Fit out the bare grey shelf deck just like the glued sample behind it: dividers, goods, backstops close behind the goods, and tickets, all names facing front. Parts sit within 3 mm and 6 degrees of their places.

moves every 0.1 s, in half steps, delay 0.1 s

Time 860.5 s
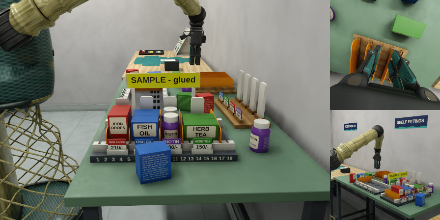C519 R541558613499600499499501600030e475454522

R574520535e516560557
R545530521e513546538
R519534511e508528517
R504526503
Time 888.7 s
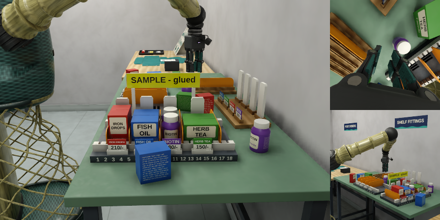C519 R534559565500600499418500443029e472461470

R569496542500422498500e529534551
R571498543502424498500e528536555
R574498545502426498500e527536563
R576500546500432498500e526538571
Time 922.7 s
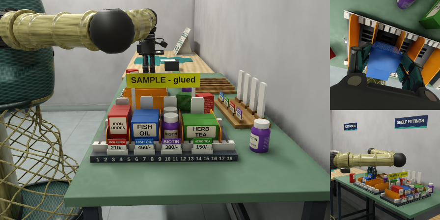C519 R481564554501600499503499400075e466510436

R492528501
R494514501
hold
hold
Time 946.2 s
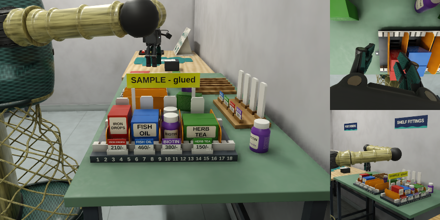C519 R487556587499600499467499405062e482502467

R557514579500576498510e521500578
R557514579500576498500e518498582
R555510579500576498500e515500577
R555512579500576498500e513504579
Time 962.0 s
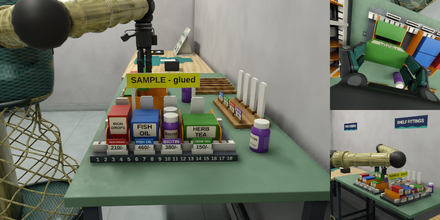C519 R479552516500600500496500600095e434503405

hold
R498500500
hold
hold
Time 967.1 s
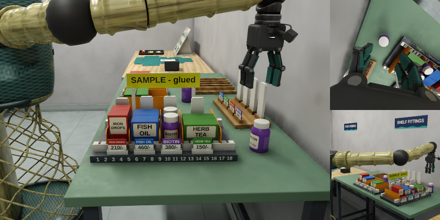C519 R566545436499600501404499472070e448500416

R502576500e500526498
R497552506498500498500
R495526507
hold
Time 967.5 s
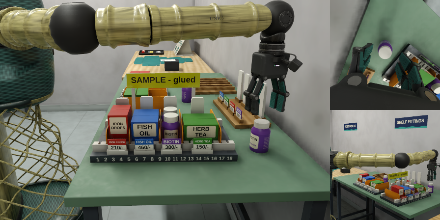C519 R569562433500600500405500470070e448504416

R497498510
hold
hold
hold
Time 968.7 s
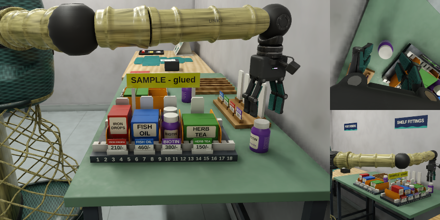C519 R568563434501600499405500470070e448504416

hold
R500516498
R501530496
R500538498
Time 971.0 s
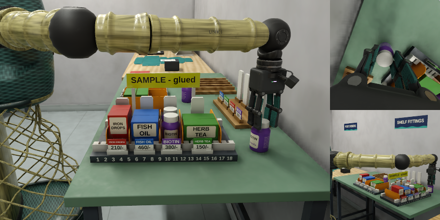C519 R569571433500600500405500470040e448506416

R497454504
R497422504e507492507
R497398504e509488509
R497382506
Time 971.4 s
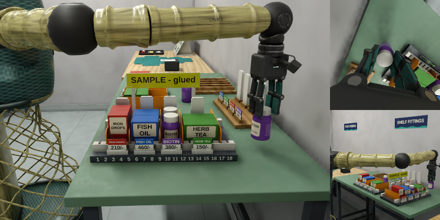C519 R569559433501600500405501470040e448504415

R497374508500500502500
R490380515
R478392525
R457410546500502500500e489492492
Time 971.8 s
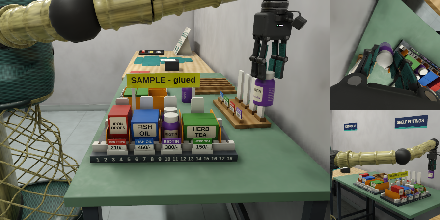C519 R567533434500600500405500470040e449496417

R435428567e481504481
R419448581500504502500
R414464590502506502500
R411480594502508502500
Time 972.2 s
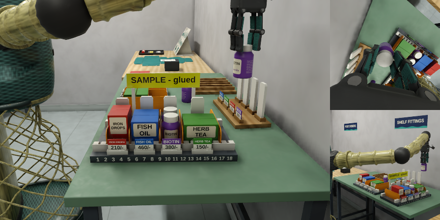C519 R553519449502600499404501472040e444494413

R410488592501508504500
R410494592501508504500e473520476
R410500590502508502500
R410504590502508502500
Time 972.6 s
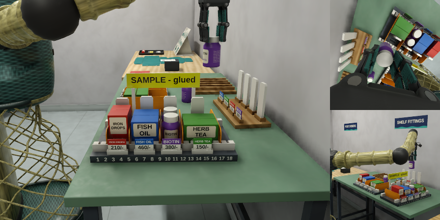C519 R531516472502600498402501479040e438496408

R408504588503508505500
R411504586503508505500
R411506586502508502500
R413506582502508502500e502506500
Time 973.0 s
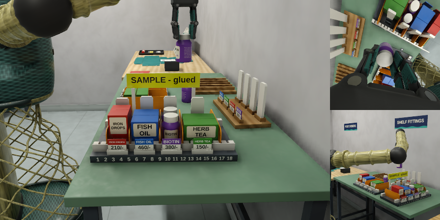C519 R513515490501600498401501484040e436496406

R413506582504508503500
R412506586504508503500
R407504595502508502500
R405508599502508502500
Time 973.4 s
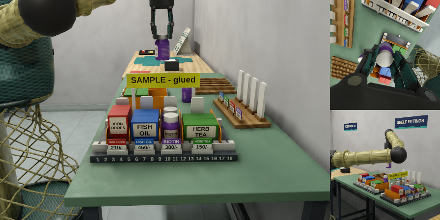C519 R494517508501600499400501490040e437495408

R405514599502506502500
R409526594502506502500e534488531
R417538583502506502500e537492536
R436556563e530498529
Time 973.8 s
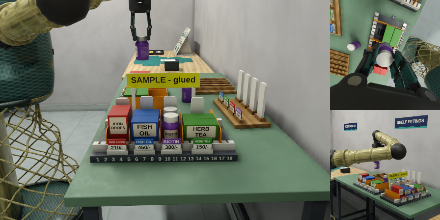C519 R472522530501600499400501496040e446490416

R455570546e521510519
R474584526
R490590511
R498580502
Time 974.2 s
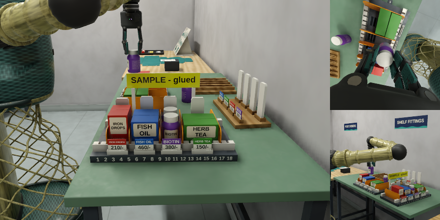C519 R466537536500600499400500496040e449492418

R500560500
R500532502500500500500
R498510502
R498500502
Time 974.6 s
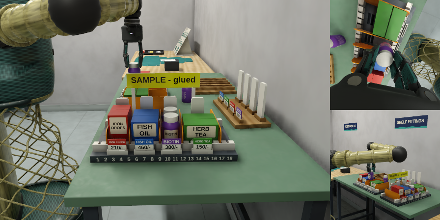C519 R466547536500600500400500496040e449496417

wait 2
R500500502
hold
R500500500
hold
R500500500
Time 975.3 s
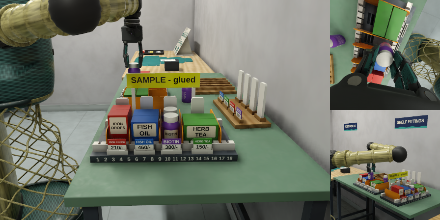C519 R466548536500600500400500496040e449496417

hold
hold
R500508498
R503520496
R503536496500502500500e499520496
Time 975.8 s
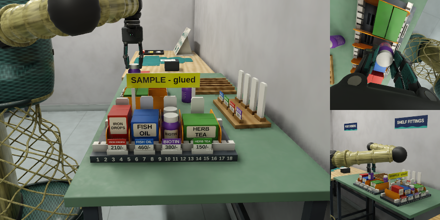C519 R467549536500600500400500496040e449496417

R500550498
R498560500
R496558501
R492548501
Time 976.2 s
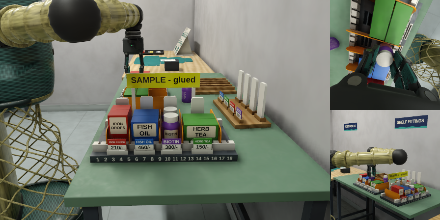C519 R467560535499600500400499497040e449500417

R490536501
R492516499
R496504499
hold
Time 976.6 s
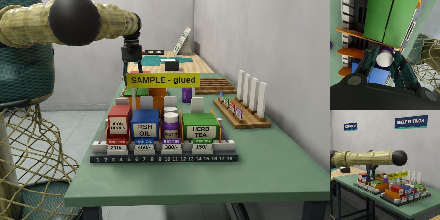C519 R465567535500600500400500497040e448502416

hold
hold
R498500502500500500510
R498500502500500500507
hold
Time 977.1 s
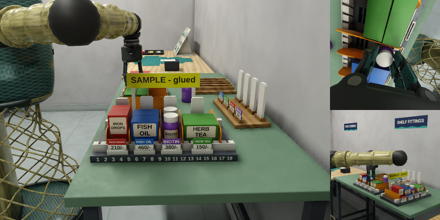C519 R465567535500600500400500497046e448502416

R500498500
hold
hold
hold
R500482502
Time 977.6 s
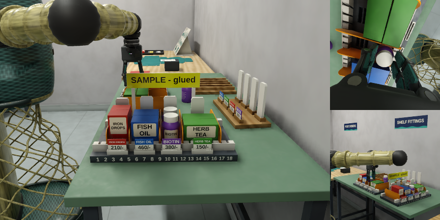C519 R465567535500600500400500497047e448502416

R502464502
R515456506e505488507
R535458511e514490516
R566468520e524488526
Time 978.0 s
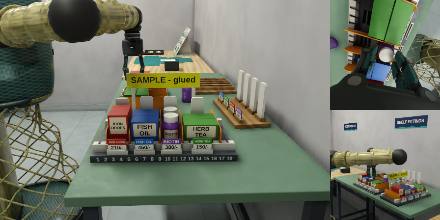C519 R467559536500600500400500497047e449500417

R589482525498500500506e537490540
R603492529e540496542
R608498532500500500516
R612500533
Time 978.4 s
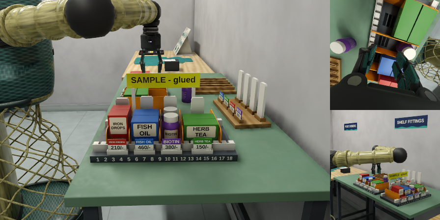C519 R487556541499600499400499497057e456499424

R614500533500500498506e541492553
R610502532e540500554
R605506530e537500552
R587514525e531504547
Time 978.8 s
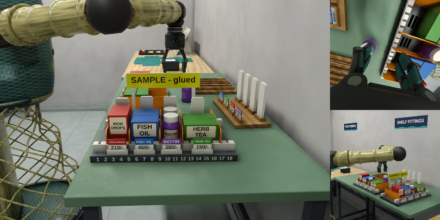C519 R512556548499600499400498497069e465497436

R564524520501502496500
R537532511
R516534504
R502524502
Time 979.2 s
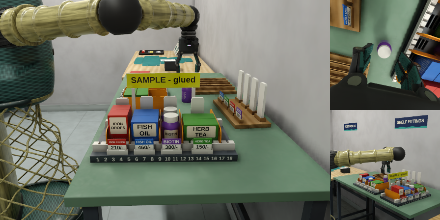C519 R524562551499600499400499498069e470498444

hold
hold
hold
R500500500
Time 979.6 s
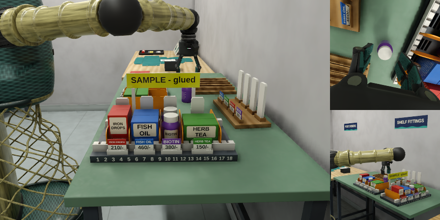C519 R524564551500600499400500498069e470499444

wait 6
R498498500
hold
hold
hold
R500512502
R500522502500498502500
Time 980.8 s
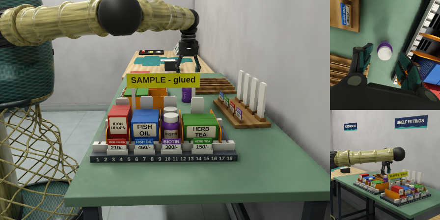C519 R524564551500600499400500498069e470499444

R500526502
R498524502e502516500
R498516500
R498508500
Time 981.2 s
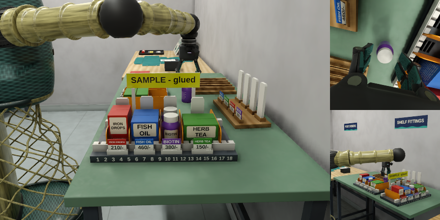C519 R524569551499600499400499497069e471502444

hold
hold
R500498502500500500468
hold
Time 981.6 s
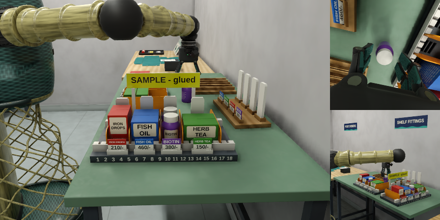C519 R524570551499600499400499497069e471502444

hold
hold
hold
hold
R498480500
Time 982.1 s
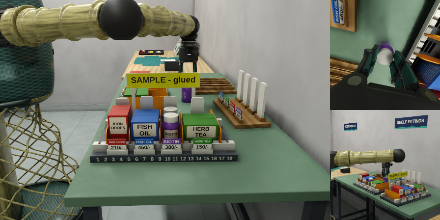C519 R524570551499600499400499497039e471502444

R496460499500496500500
R484444498500480500500
R471436492500462500500e488484484
R460436486500446500500e482488473
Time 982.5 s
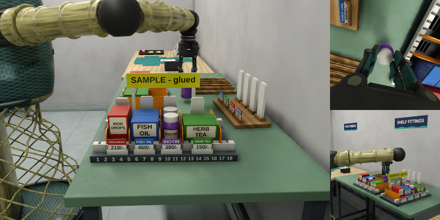C519 R522563551499600499400499490039e470499443

R450442483500436500500e478488469
R442448481500430500500
R438456481500428500500
R434458478500428500500e473494464
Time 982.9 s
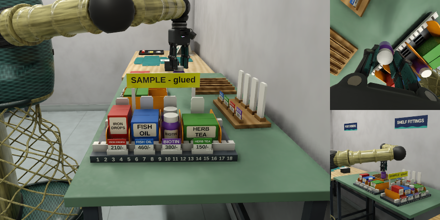C519 R512551547500600500415500448039e465496437

R433464476500428500500e474500468
R431468476500428502500e473498466
R429470477500428502500e472496468
R430476480500432502500e474500470
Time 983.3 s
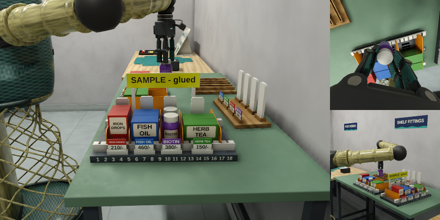C519 R498543542500600500454500411039e459495429

R434486478500438502500e474504470
R444502480500454502500e476506472
R456518485500470500500e481514477
R473532492500486500500
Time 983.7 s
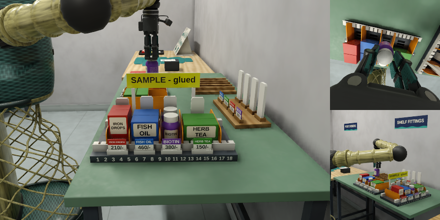C519 R484540538500600500497500400039e453495422

R488536498500496502500
R498526500
hold
hold
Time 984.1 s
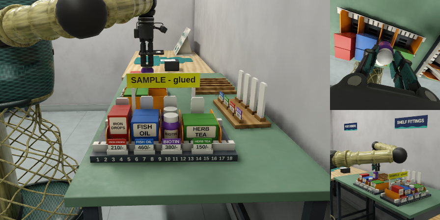C519 R480546536499600500504500400039e452498420

hold
R500500502
hold
hold
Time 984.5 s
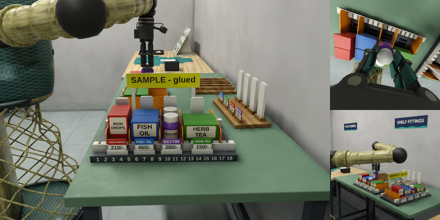C519 R480546536499600500503500400039e452498420

hold
R498514502498500500500
R497530504
R499546504
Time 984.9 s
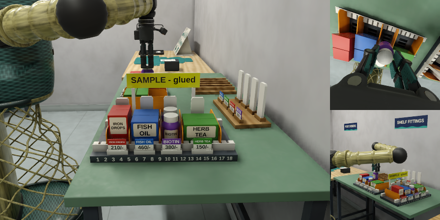C519 R480549537499600499503499400039e452498420

R500554502
R496554499
R492546499
R492536501e500518500
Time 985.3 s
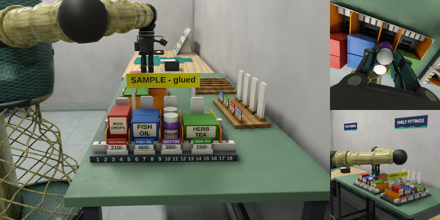C519 R480561537499600499503499400039e452502420

R492528501
hold
R498502500
hold
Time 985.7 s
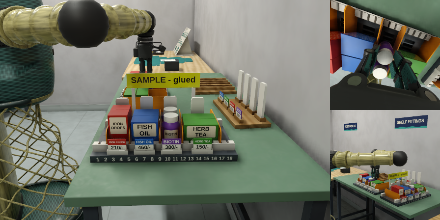C519 R479565537499600499503499400039e452504420

hold
R500500502500498498508
hold
R498500502500500500500
hold
